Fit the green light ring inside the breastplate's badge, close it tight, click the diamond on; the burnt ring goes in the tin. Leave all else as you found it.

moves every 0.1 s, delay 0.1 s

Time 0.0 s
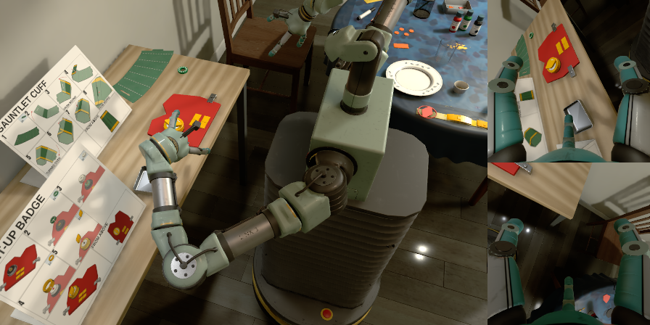C552 R531714560453582531542489590142t500418647i571541647m429541647e626645547 L451722446507566575592524470142t500582647i571459647m429459647e467706338

R501499499 L501499499
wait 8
Rt500501500i499500500m501500500
R499498499500499501500t500509500i492496500m508496500 L500498497500499500500
R496497498500497502500t500512500i490494500m510494500 L499498494
R491495496499495504500t500511500i491494500m509494500 L497498488500497500500
R485494494499492505500t500507499i491495499m509495499 L495499481499495500500
R479492491499489508500t500506500i491495500m509495500 L492499473499493500500
R473491489499487510500t500505500i491495500m509495500 L490499467498491500500
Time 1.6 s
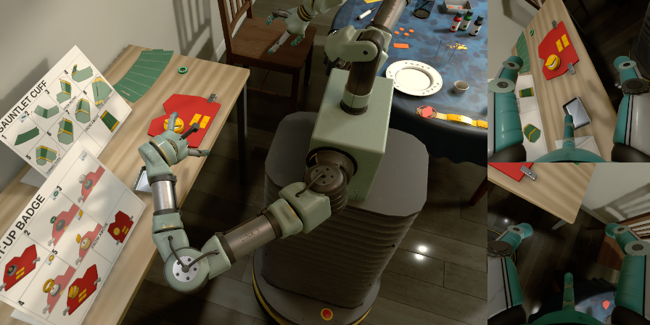C552 R528713559448581528537492592118t500432647i558533647m442533647e626647548 L450722443505566575593524473142t500582647i571459647m429459647e469705336

R468489487499484512500t500506500i490494500m510494500 L488499461499490500500
R465488486499483514500t500507500i490494500m510494500e490536527 L487499457499489500500
R463488486500482515500t500508500i496498500m504498500e488540529 L486499454499488500500
R463488486501483516500t500508500i496498500m504498500e485542528 L486499453499487500500
R463489486502484517500t500508500 L486498453499487500500
